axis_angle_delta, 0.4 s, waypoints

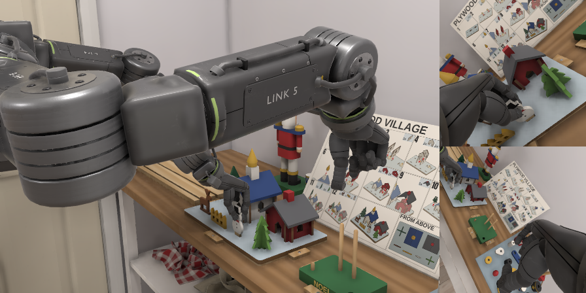R 501 -401 1047, 0 0 -100, 83 56 0, 24, tips 13 14 91, 14 65 91, 5 36 62, -9 34 55, -18 33 50. L 525 31 826, 8 1 -100, -98 -18 -8, 1, tips 12 -32 104, 20 -46 105, 5 -46 105, -9 -35 47, -18 -35 43. Base. Camera 114 -908 1280, 35 90 -27, 93 -38 -4

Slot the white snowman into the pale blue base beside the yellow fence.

right position: 0.0 0.0 0.0; rotation: -0.71 0.70 0.01 0.1; gripper: 2.5; thumb: 0.0 0.0 0.0; index: 0.0 0.0 0.0; middle: 0.0 0.0 0.0; ring: 0.0 0.0 0.0; little: 0.0 0.0 0.0
left position: 0.0 0.0 -0.3; gripper: 0.0; thumb: 0.3 -2.1 -0.9; index: -0.3 1.0 -0.5; middle: -0.1 0.9 -0.5; ring: 0.0 -0.1 0.0; little: 0.0 0.0 0.0
base: 0.0 0.0 0.0
